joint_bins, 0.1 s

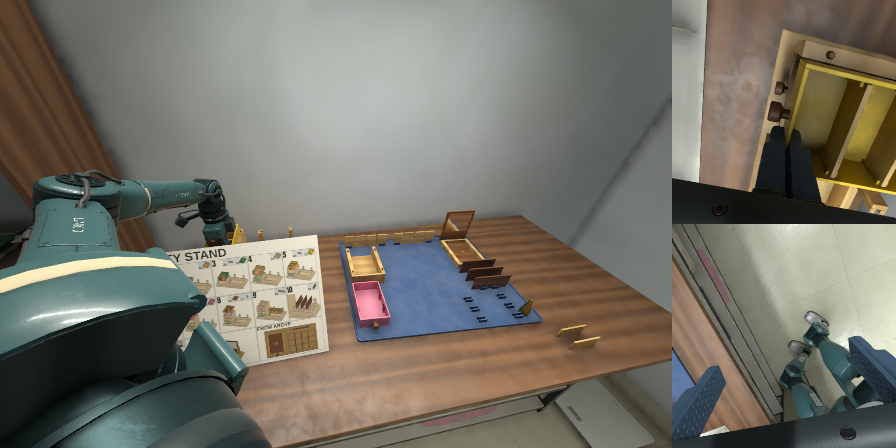R joints -19 130 35 113 -51 85 90, 370 -278 420, -1 -1 -100, -76 -65 1, 110. L joints 94 86 -121 58 -75 67 -71, 324 696 128, 1 0 -100, 64 77 1, 2. Torso joints 456. Base. Head 40 34. Camera 97 57 623, 63 53 -56, 64 -77 0

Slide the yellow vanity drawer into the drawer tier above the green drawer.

128 128 128 128 128 128 128 255 126 127 127 127 130 126 127 0 128 128 128 128 128 128
